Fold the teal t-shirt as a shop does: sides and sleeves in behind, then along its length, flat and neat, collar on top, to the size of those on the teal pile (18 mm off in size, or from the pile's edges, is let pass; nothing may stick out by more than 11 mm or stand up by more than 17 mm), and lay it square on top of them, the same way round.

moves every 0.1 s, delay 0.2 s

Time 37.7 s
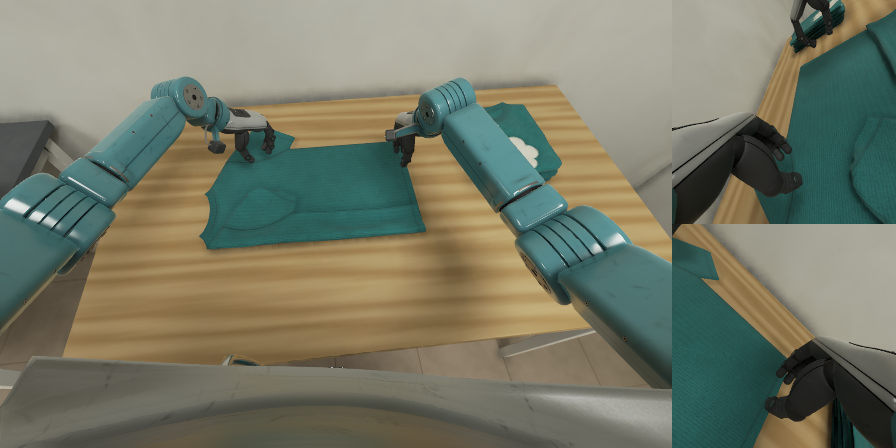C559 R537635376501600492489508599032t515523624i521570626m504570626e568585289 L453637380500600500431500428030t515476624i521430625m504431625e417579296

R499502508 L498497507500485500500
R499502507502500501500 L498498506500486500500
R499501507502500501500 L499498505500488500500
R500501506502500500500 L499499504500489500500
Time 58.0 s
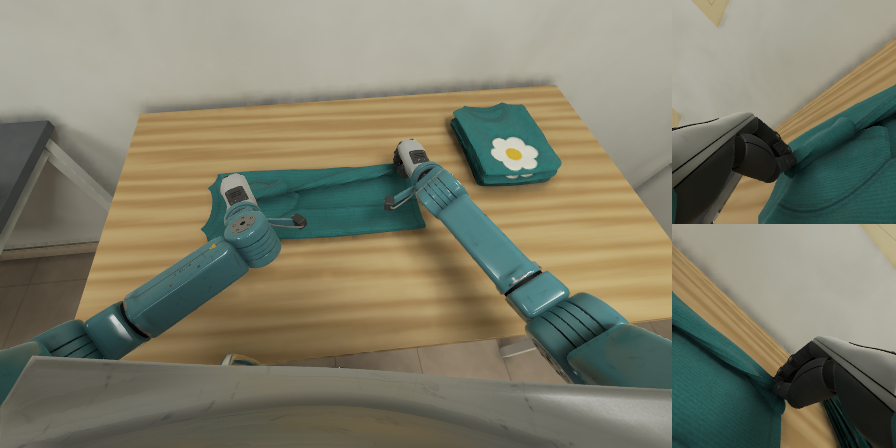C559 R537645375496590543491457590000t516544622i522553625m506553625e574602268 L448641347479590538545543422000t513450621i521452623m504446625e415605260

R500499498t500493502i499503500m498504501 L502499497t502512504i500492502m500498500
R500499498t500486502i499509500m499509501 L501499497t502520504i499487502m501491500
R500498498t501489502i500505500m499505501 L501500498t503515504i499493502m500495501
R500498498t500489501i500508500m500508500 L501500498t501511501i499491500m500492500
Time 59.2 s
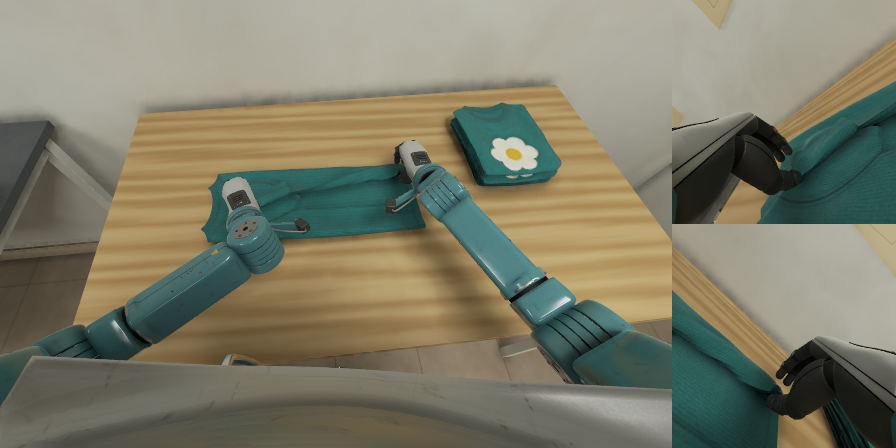C559 R538643372496590543491457590027t515526624i521568625m504568625e576602266 L450640344479590538545543422027t515474625i521432625m504432625e415606259

R501498498 L501499498i500495500
R501498497498500500500 L502498497499501500500
R500497496497500500500 L502497496498502500500
R500494495496500500500 L503495496497503499500
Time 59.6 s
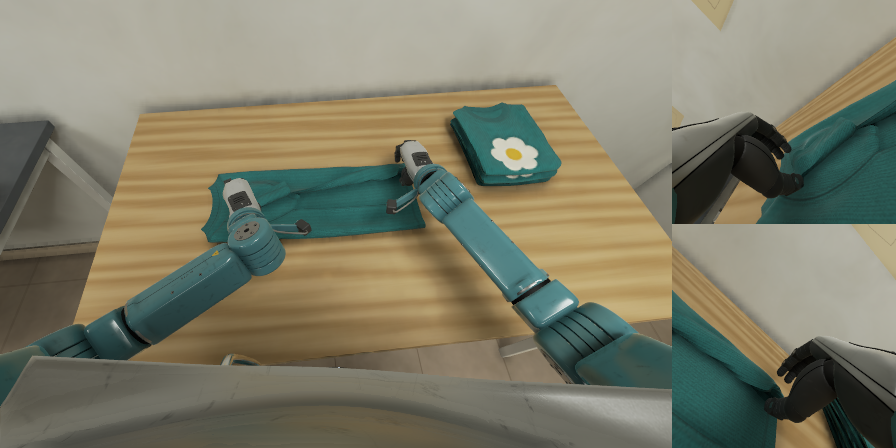C559 R538643372496590543491457590036t515522624i521573625m504573625e577603265 L450640344479590538545543422035t515478625i521428625m504428625e415605259

R500494493494499500500 L504494495497504498500
R501494492493499500500 L504494494497505498500
R501495492494500500500 L503494494496505498500
R501495494495500499500 L503494496497504499500
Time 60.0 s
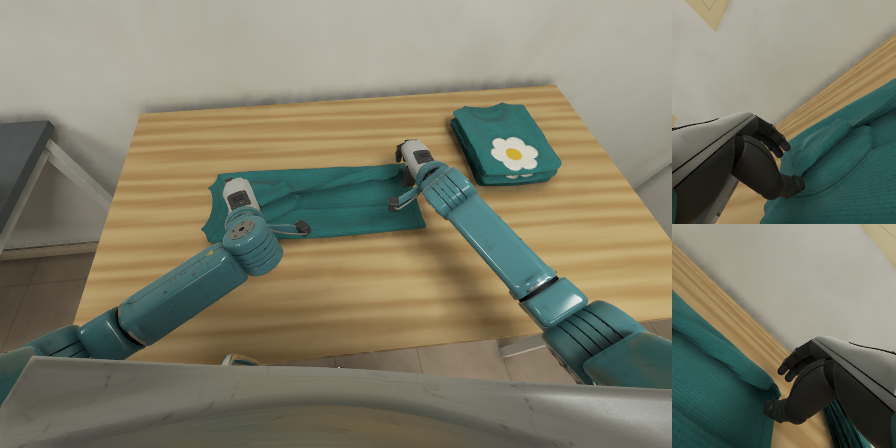C559 R538641369496593537490462592042t515519624i521575625m504575625e580601266 L452638341482592535542540418041t515481624i521425625m504425625e413605258

R500496495496500499500 L503496497498503499500
R500498497497500500500 L502498498
L500499499499501500500
hold
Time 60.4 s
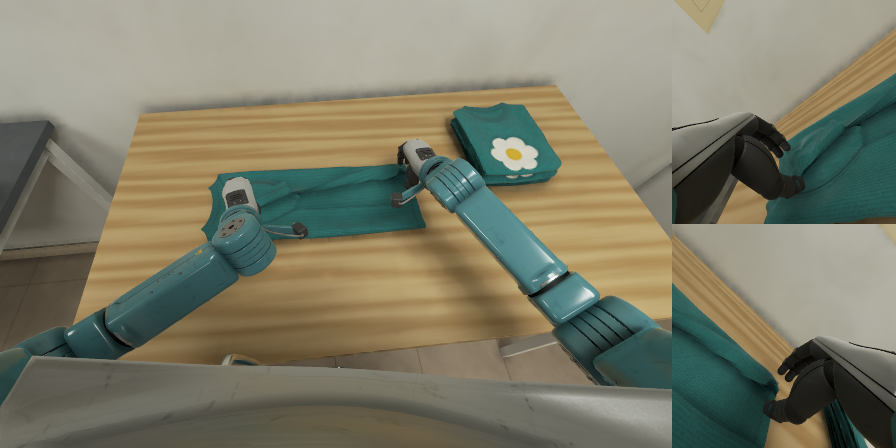C559 R539639366497595530490470595042t515519624i521575625m504575625e582600266 L453636339486594532538535414041t515481624i521425625m504425625e411604258

hold
R500499501t500497500i500502500m500502500 L500500502500502500500t500502500i500498500m500498500
R499498503499500500500t500492500i500508500m500508500 L500499504499504500500t500503500
R499497503497500500500t500491500i500509500m500509500 L499499505498506500500i500498500m500498500
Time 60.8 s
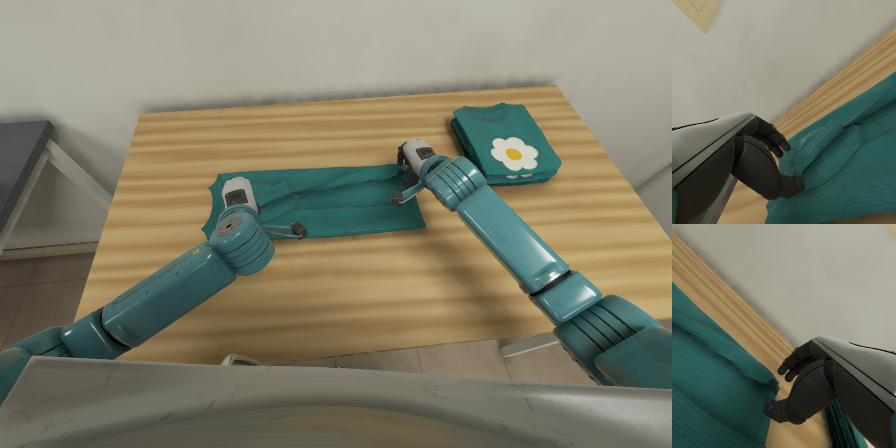C559 R539639365497596529490471595042t515519624i521575625m504575625e582600267 L453636339486594531537534414041t515481625i521425625m504425625e411604258

R499497503497500500500 L499498505498507500500
R499496504497500499500 L499498506498508500500
R498496504496500499500 L500498507497510499500
R499497504495500499500 L499499507497511499500
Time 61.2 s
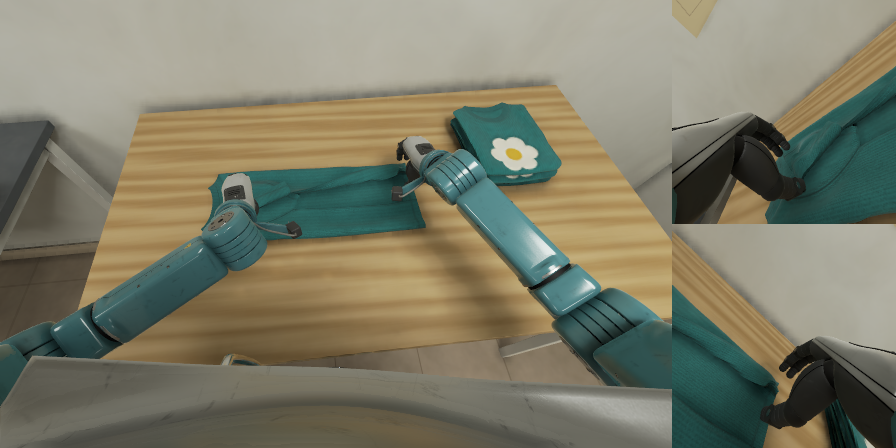C559 R538638367497596526490474596058t515511624i521584625m504584625e582599269 L453635341488595530530533410046t515484624i521423625m504423625e408602259

R499497505495500500500 L499499508497511500500
R499497505495500500500 L499499509496512500500
R499497505495500499500 L499499509496513499500e484486510
R498497506495500499500 L499499510496513499500
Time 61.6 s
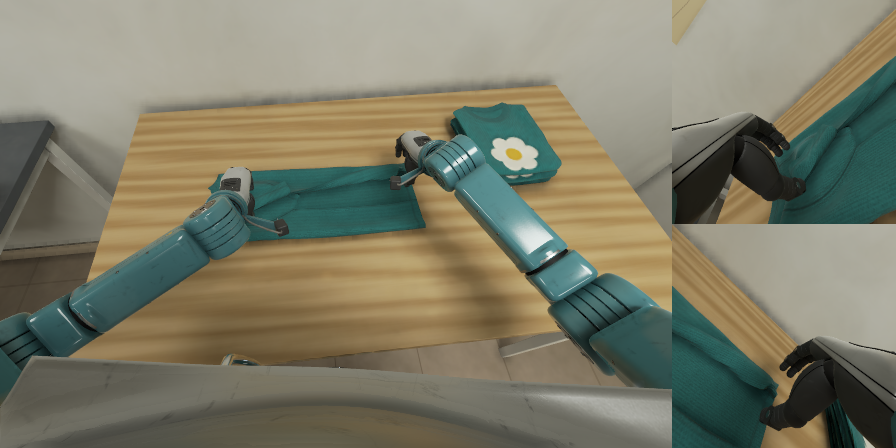C559 R538636368498598520490480597060t515510624i521584625m504585625e580597273 L453635344493596528516528405046t515484624i521423625m504423625e403599261

R498497506494500499500 L499499510496514500500
R499497506494500499500 L499499511496515500500
R499498505494500499500 L499499511495515499500
R498499505494500500500 L499500511495516499500
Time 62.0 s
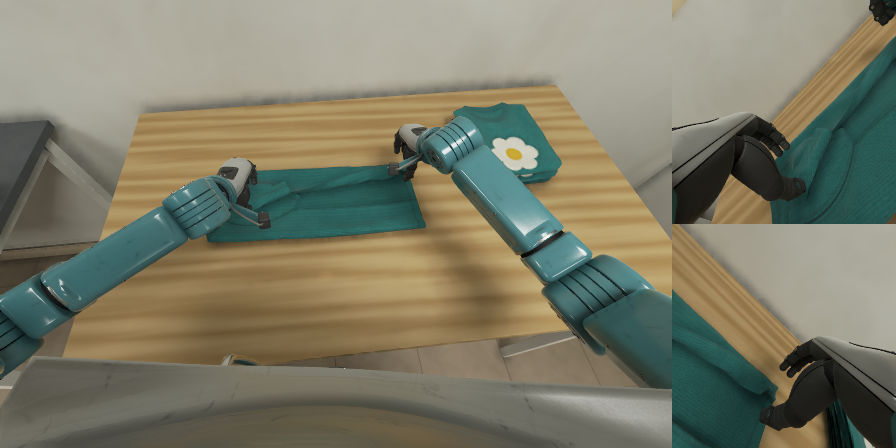C559 R537635370499599512490488599060t515510624i521585625m504585625e578594278 L453634348499597522497522403046t515484624i521423625m504423625e397593266

R498499505494500500500 L499500511495516500500
R498500505494500499500 L499500512496516501500
R498501505493500499500 L500499512497516501500
R498501506493500499500 L499500512497516502500
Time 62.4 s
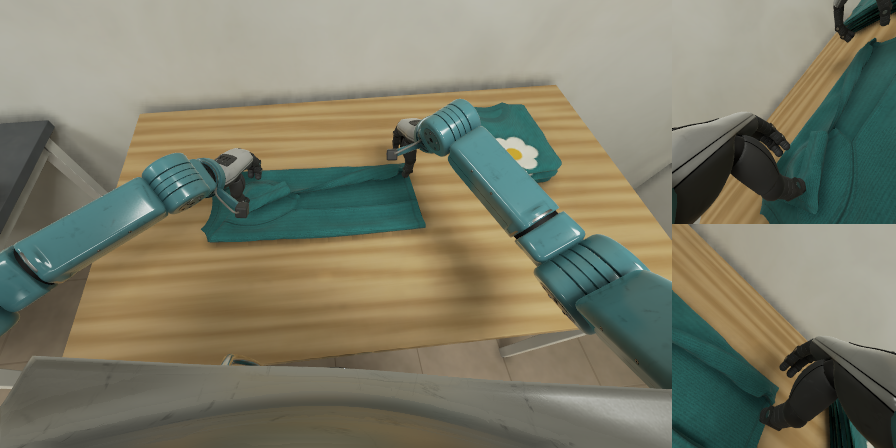C559 R537634372499600503489497599060t515510624i521585625m504585625e575590283 L453634352503599515474515405046t515484624i521423625m504422625e392586271

R498502506494500499500 L499501512496516502500
R498503505494500499500 L500502512496516502500
R498504504494500500500 L500502512497516502500
R499504504494500500500 L500502511497515502500
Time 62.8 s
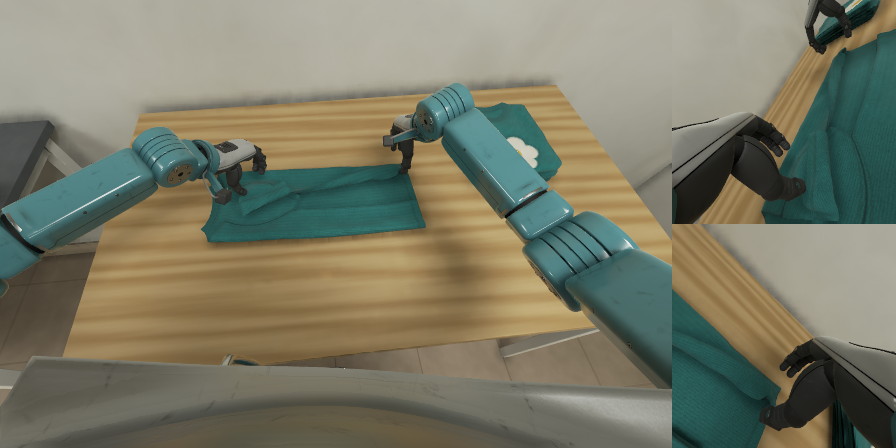C559 R536635374501600493489507599060t515510624i521585625m504585625e571586288 L452634358504600509451510413046t515484624i521423625m504422625e391580278

R499505503494500499500 L500503510497515502500
R500504502495500499500 L500503509498514502500
R500505501497500500500 L500503508498514502500
R500506501498500500500 L500504506498513502500
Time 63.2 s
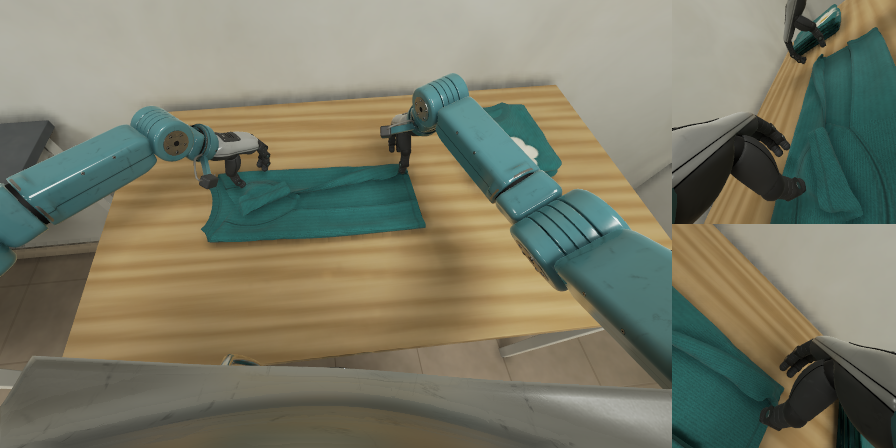C559 R535637375502599483489517598060t515510624i521585625m504585625e566581293 L452635362502600504433504426046t515484624i521423625m504422625e395576285

R499506501 L501504505498512501500
R500507501 L501507504499511501500
R501508500 L501509504500510500500
R500507500499500500500 L501512503500509500500
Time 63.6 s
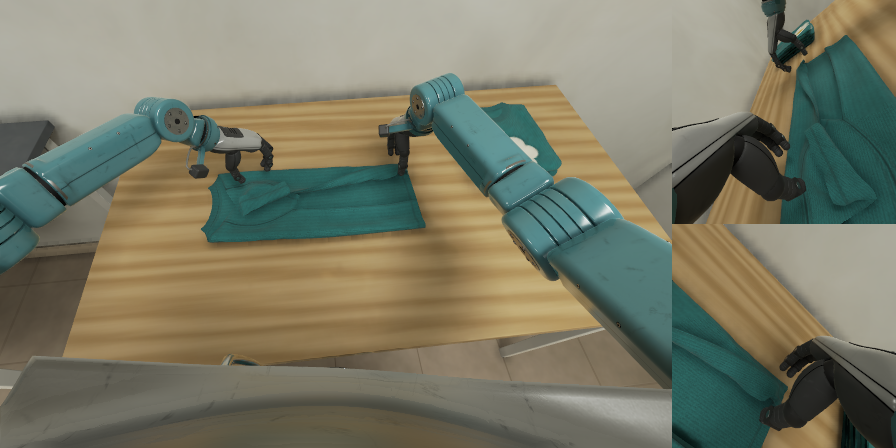C559 R535639376502598480489520597060t515510624i521585625m504585625e563579295 L452637365500600500420501440046t515484624i521423625m504422625e400575290

R499506500 L500513503500508501500
R499505500 L500512502500507501500
R500505500 L500510501500505500500
R501503500 L500506501500503500500
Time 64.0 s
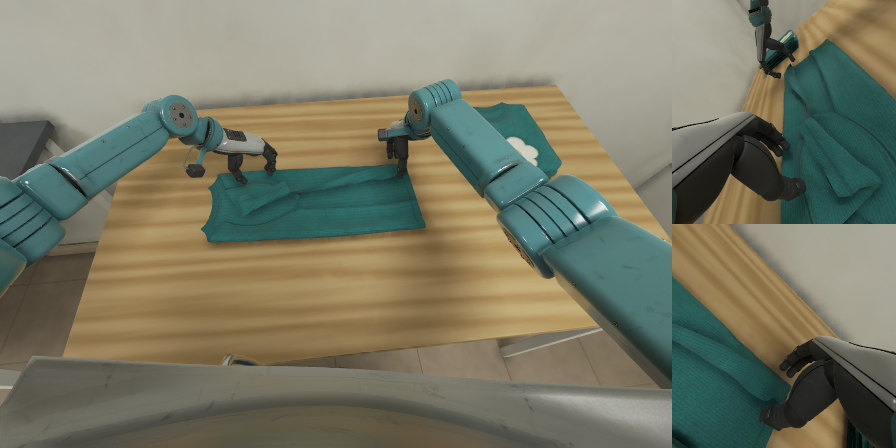C559 R535642376502598479489521597060t515510624i521585625m504585625e561578295 L453642366500600500412500452046t515484624i521423625m504422625e406576293

L500502500
hold
hold
hold
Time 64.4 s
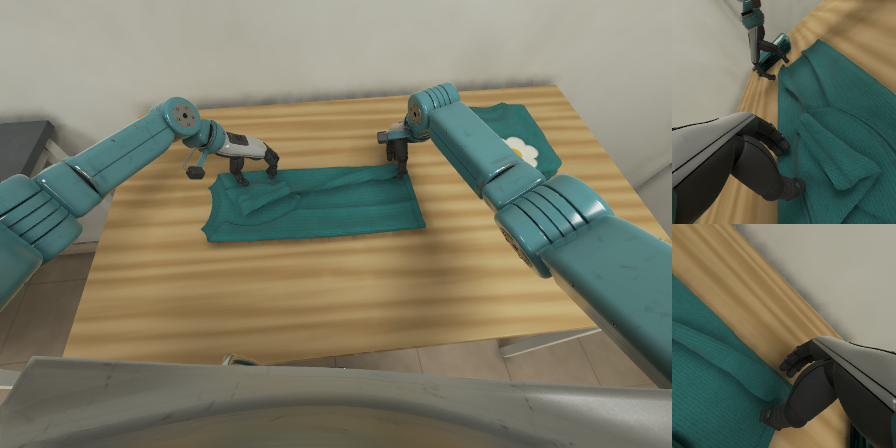C559 R535644376502598479489521597060t515510624i521585625m504585625e561578295 L453644367500600500410500457046t515484624i521423625m504422625e409577294

R500501499 L501500498
R500501497 L501500496
R500501496499501499500 L502500495
R501501495 L503500494
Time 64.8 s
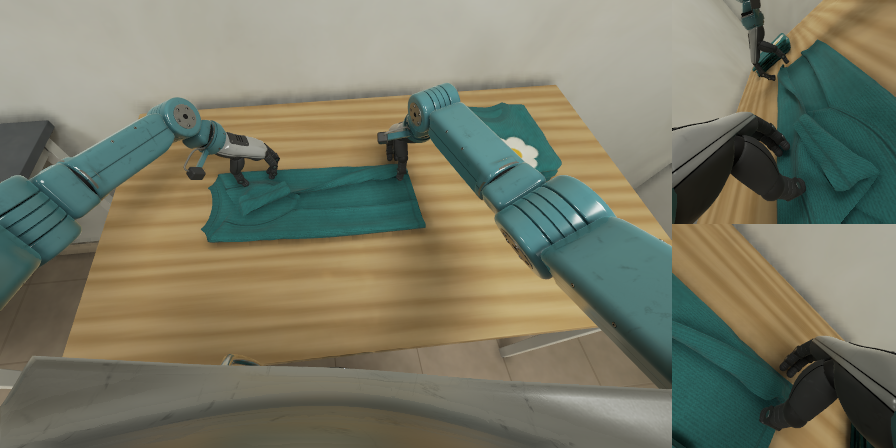C559 R535644375502598479489521597060t515510624i521585625m504585625e561578295 L453644366500600500410500457046t515484624i521423625m504422625e408577294

R500501494 L503500492
R501501493 L503500491e492498496
R500500493 L504500490
R501500493 L503500490
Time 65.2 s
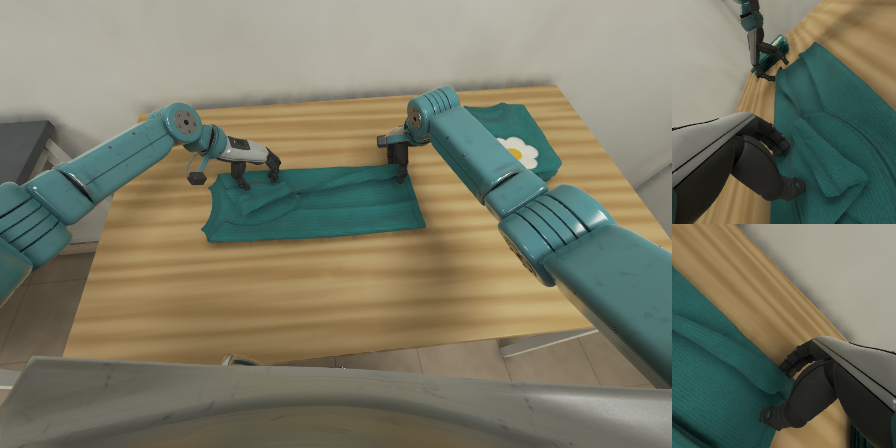C559 R535644373503598478490522597060t515510624i521585625m504585625e562581293 L454644364500600500410500457046t515484624i521423625m504422625e406578292

R501501492 L504501489
R501500492 L504500489
R501500492e511505495 L504500489
R501500492 L504500490
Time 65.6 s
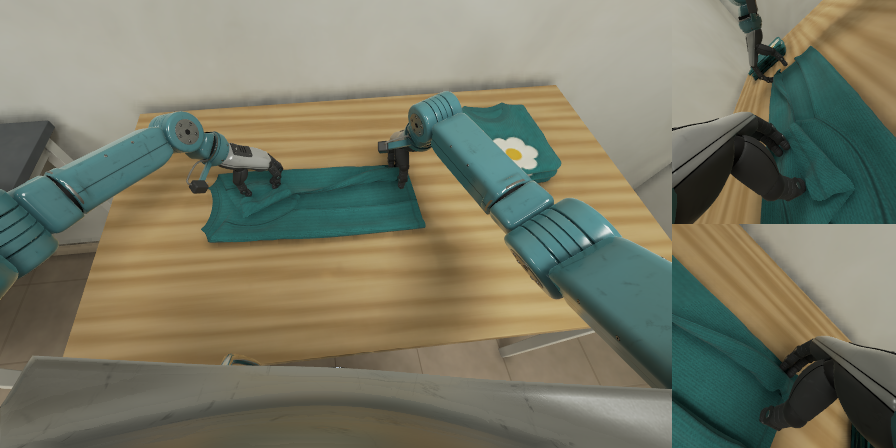C559 R535644370503598478490522597060t515510624i521585625m504585625e565584291 L456645359500600500410500457046t515484624i521423625m504422625e402578290

R500500492 L504500490
R500500493 L503500491
R501500494 L503500492
R501500495 L503500493
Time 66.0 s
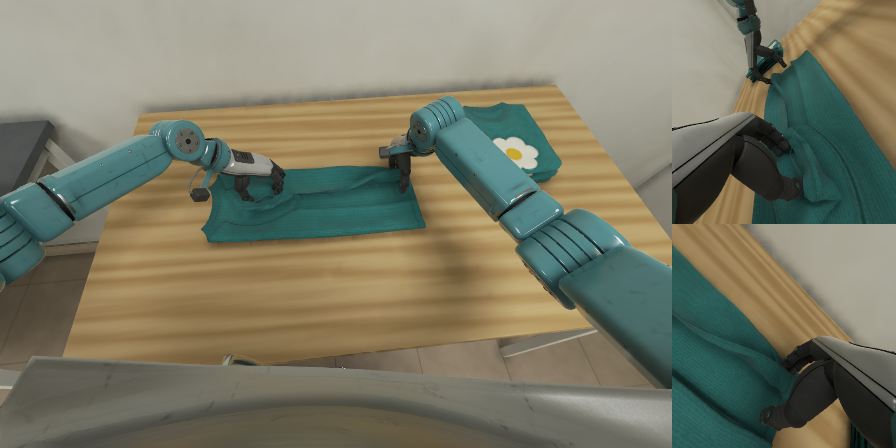C559 R536644367503598478490522597060t515510624i521585625m504585625e569586288 L457644355500600500410500457046t515484624i521423625m504422625e399578288

R501500496 L502500494
R500500496 L501500496
L501500498
hold
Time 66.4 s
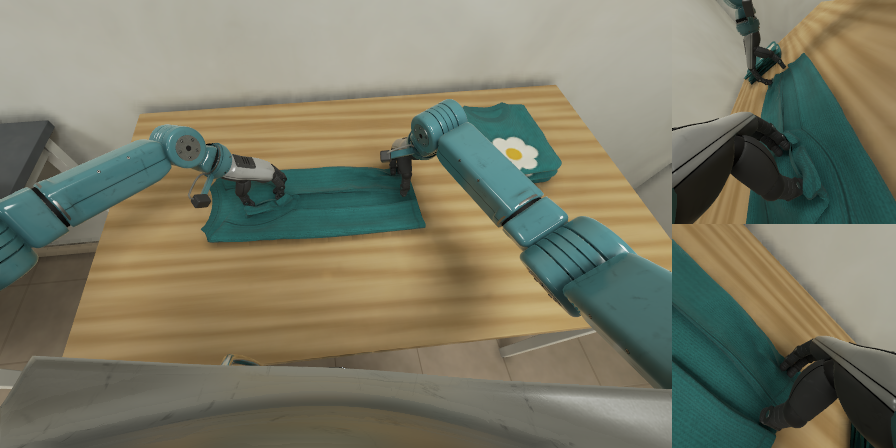C559 R536644364503598478490522597060t515510624i521585625m504585625e571587287 L458644352500600500410500457046t515484624i521423625m504422625e398578286

hold
hold
R500500502t500505500i500497500m500497500 L502500495
R500500503t500506500i500495500m500495500 L503500491
R499500504i500495500 L503501489
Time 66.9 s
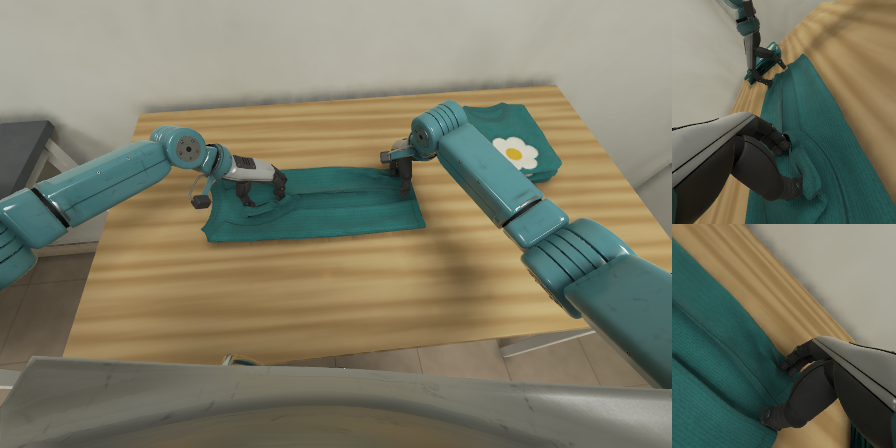C559 R536644364503598478490522597060t515510624i521585625m504585625e571588286 L459644351500600500410500457046t515484624i521423625m504422625e398578286

R499500505t500501500i500499500m501500500 L503500489
R499500506t501510499i500493500m500497499 L504500490
R500500507t500501500i500498500m500497500 L504500490
R500499507t501508499i500494500m500496499 L504500490
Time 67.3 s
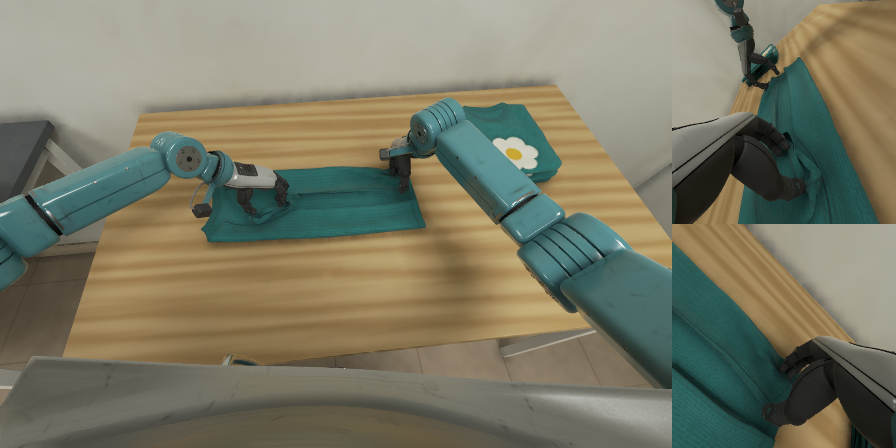C559 R536644366503597478490522597051t515515624i521580625m504581625e570587288 L460644346500600500410500457046t515484624i521423625m504422625e396578284

R499499507500499501500t500497500i500501500m500499500 L503500490
R499499508t500497500 L504500490
R499499508501500500500 L504500489
R499497508 L503501489
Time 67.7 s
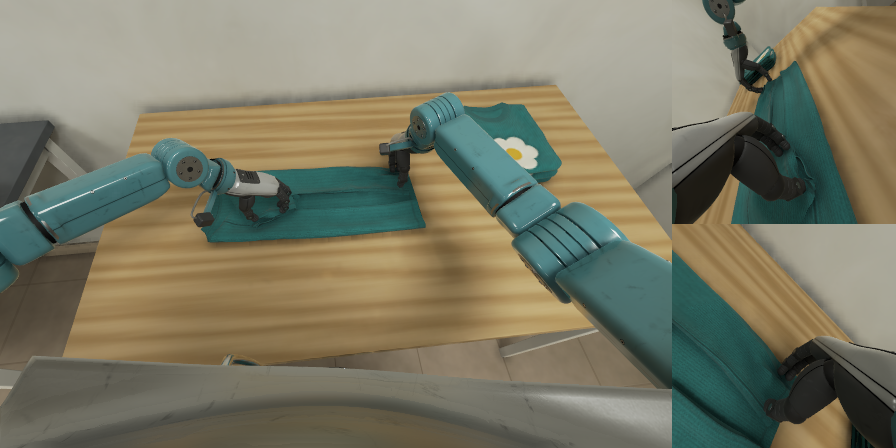C559 R535644369502597478489522597042t516519624i521576625m504577625e568584290 L462644342500600500410500457046t515484624i521423625m504422625e394579282

R499494507502500500500 L503501489499501500500
R500493505503500500500 L504500490
R501493502503500500500 L504500490
R501493500503500501500 L504500489
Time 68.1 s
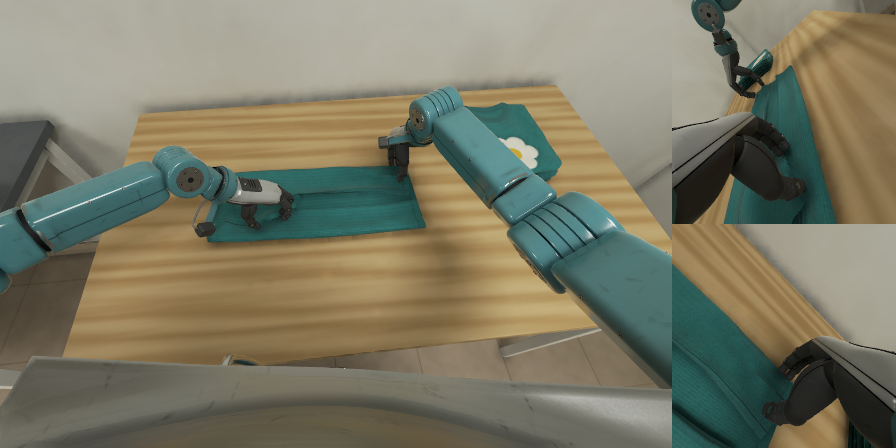C559 R535642372502598480490520597046t515516624i521578625m504578625e566582292 L463645337500600500410500457046t515484624i521423625m504422625e392579280

R501492500503500501500 L503500490e496498497
R502492500503500500500 L503497492e496496499
R502492500502500500500 L502494495500501500500
R501493499502500500500 L502491495500502500500
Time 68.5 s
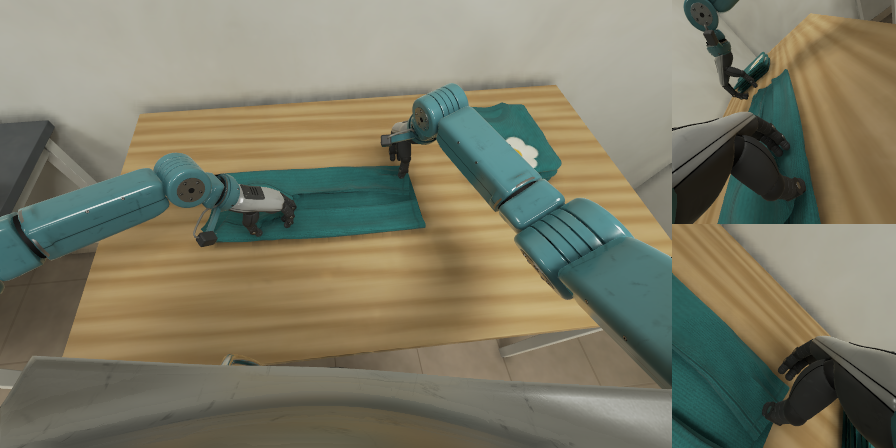C559 R536639373501599484489516598046t515516624i521578625m504578625e568583291 L465645333500600500410499457046t515484624i521423625m504422625e391579279

R502494499502500500500 L503489494500503499500
R502494499502500500500 L503488494500503499500
R502494500502500501500 L503488495500503500500
R501495500 L502490496500503500500
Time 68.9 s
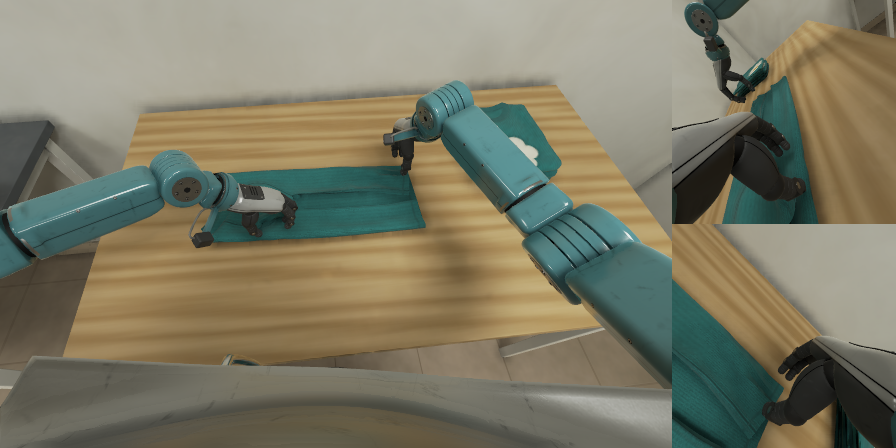C559 R536636372501599488489512599046t515516624i521578625m504578625e571584289 L466641331500600500408500460046t515484624i521423625m504422625e390577278

R501496500501500500500 L502492496
hold
R501499500
L500500500
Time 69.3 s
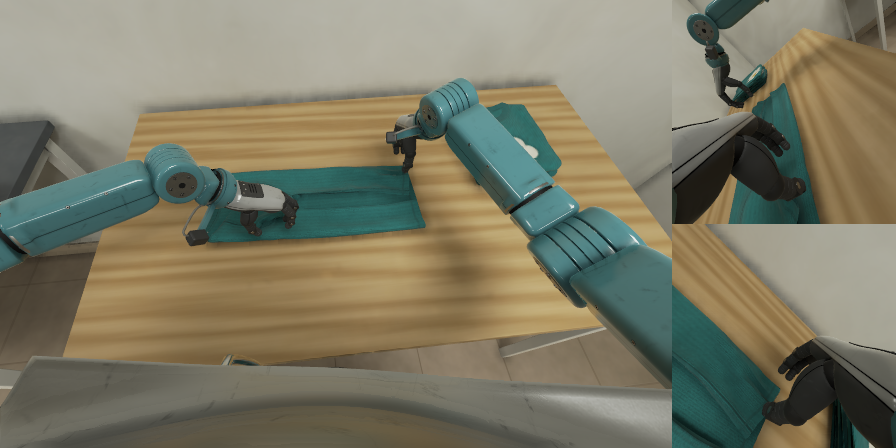C559 R537634373501599490489510599046t515516624i521578625m504578625e572585289 L467637329500600500407500463046t515484624i521423625m504422625e388576279

hold
Rt500503500i500498500m500498500 Lt500496500i500503500m500503500
R500499498501498500500t500505500i500496500m500496500 L501499503t500495500i500502500m500501500
R500499495501495500500i500496500m500496500 L503498505500501500500t501482497i499511499m500506499
R500500493501493501500i500498500m500499500 L504498507t500498500i500503500m500503500
R500499492501492501500t501515497i500491498m500496499 L505498509500501501500t501488497i500509498m500506499
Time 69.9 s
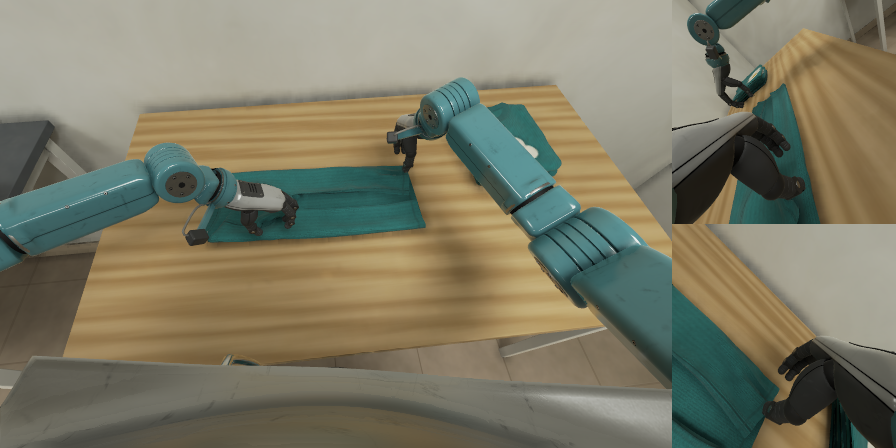C559 R537634372501600490488510599043t515518624i521576625m504576625e573585288 L467636329500600500407500463042t515481625i521425625m504424625e389576279

R501498492501491501500t500502500i500498500m500499500 L505497511t500506501i500497500m500500501
R500498491501490501500t501513497i500491498m500495499 L506497511500501500500t500505501
R501499489501489501500t499493501i500503501m500500501 L507497512
R501499488501487501500i500503501 L508496513500501500500
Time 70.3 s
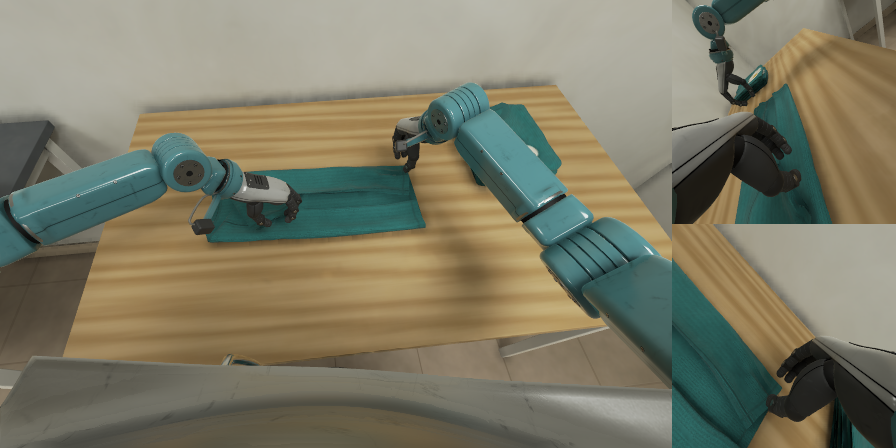C559 R537633369501600492477508597028t516528623i521569624m504572624e577587286 L469635333500600500406500465026t516471623i521432624m504429625e391576282

R501498488502486501500t499491502m500502501 L508496514500501500500
R501498487502486501500 L509496515500501500500
R501499486502485501500 L510497516500501500500
R501499486502485501500 L510497517
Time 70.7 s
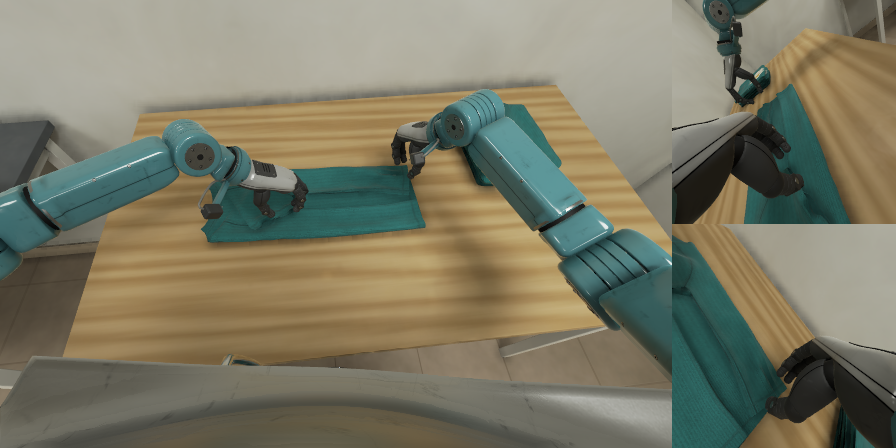C559 R537632364501600495459505591034t515523624i521572625m504572625e583588282 L472634338500600499406500466036t515478625i521427625m504427626e396576286

R501500486502484501500 L511497517501502500500
R501499486502484501500 L511498517
R502500485501484501500 L512498517
R502500485500483501500 L512499517500501501500
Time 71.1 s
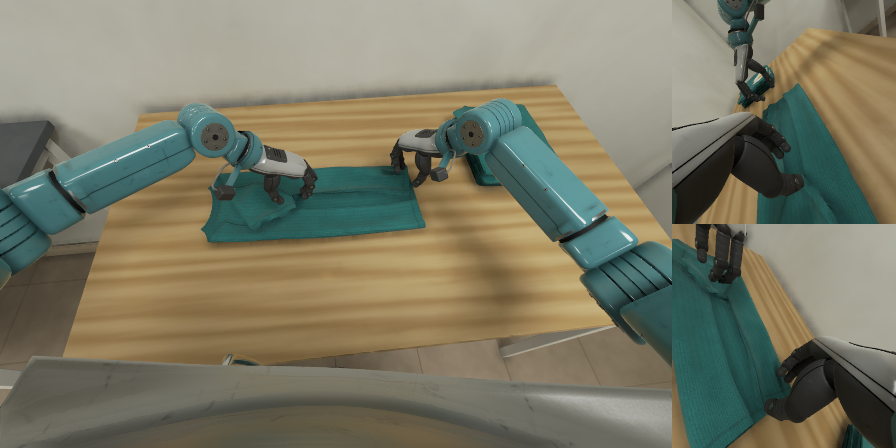C559 R538632358501600499439502579036t515521624i521572625m504573625e588588279 L477633346500600500405500468036t515479625i521427625m504427626e402576291

R502501485500483501500 L512499517
R502501486500483500500 L512499517500501500500
R501501486500483500500 L512499516
R501501487500484500500 L512499515500501500500
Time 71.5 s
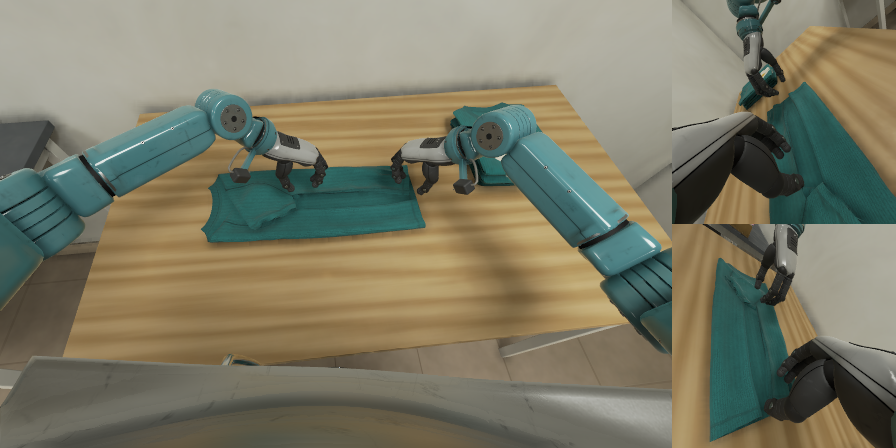C559 R539632352500600500421500562036t515521624i521572625m504573625e593588276 L482632353499600500405499470036t515479625i521427625m504427626e411576296

R502502487500485500500 L512500515
R501502488499486500500 L511499515501501500500
R501502489499486500500 L511500513501501500500
R501502490500487500500 L510500512
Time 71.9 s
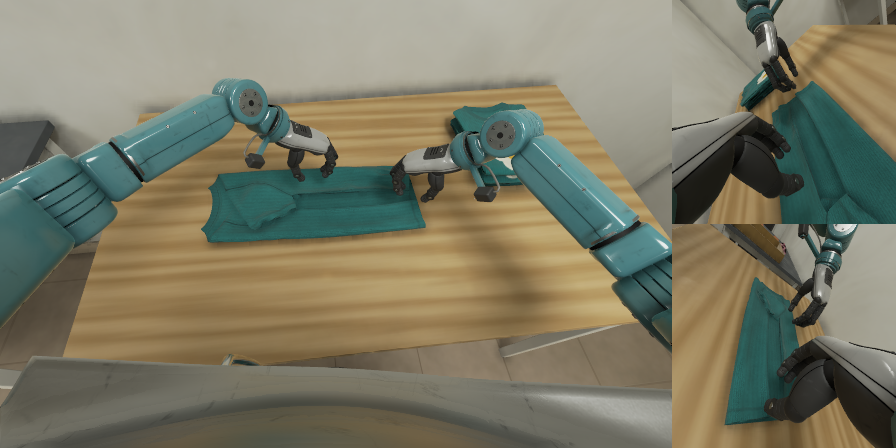C559 R539632346500600501409499541036t515521624i521572625m504573625e595587276 L487632360500600499404499471036t515479625i521427625m504427626e420574300

R501502490500488500500 L510500512500501500500
R501502491500489500500 L509500511
R501502493500490500500 L508500509
R501502494500492500500 L507499508
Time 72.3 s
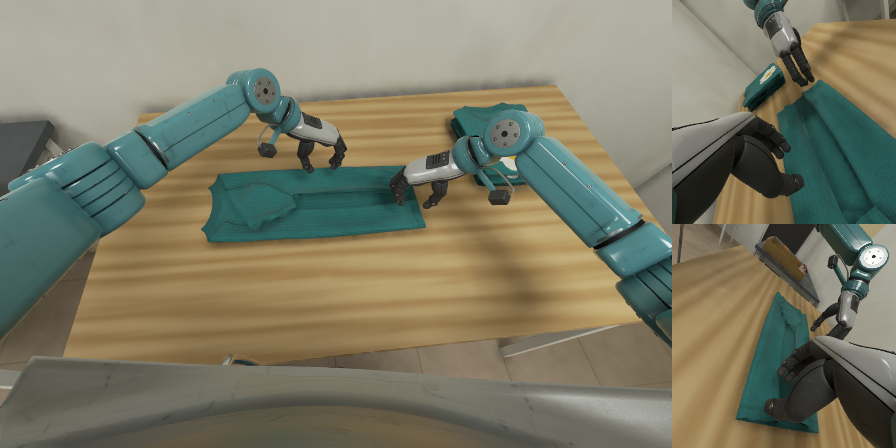C559 R540633342500600501403500525036t515521624i521572625m504573625e596586276 L491632365500600500404500472036t515479625i521427625m504427626e429573303

R501502494499493500500 L506500506
R501501495499494500500 L505500505
hold
R500500499
